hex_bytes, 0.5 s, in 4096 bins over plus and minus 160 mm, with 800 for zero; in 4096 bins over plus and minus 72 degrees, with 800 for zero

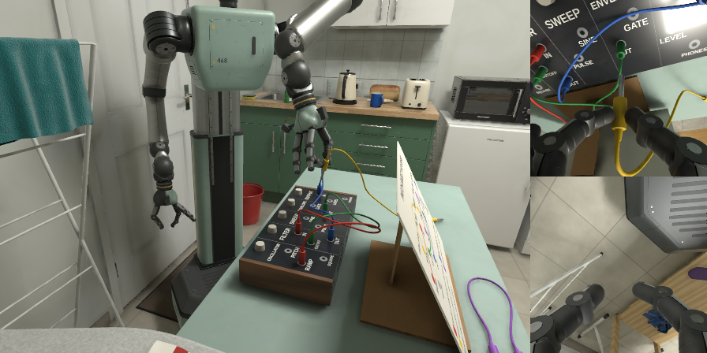R -381 653 1132, 1 99 -13, 90 5 43, 25, tips 0 -22 145, 23 102 129, 0 20 147, -23 102 129. L 157 271 814, 32 89 -31, 71 -1 71, 8, tips 0 15 145, 23 -82 143, 0 -11 146, -23 -82 144. Base. Camera 1281, 1 36 93, 100 -1 0

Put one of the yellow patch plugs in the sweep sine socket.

800800800800800800CCC80080080080080080080080080080080080096253E9F98DB6DC961FFF8007CA7E780082B80F8008627D380081C80D800800800
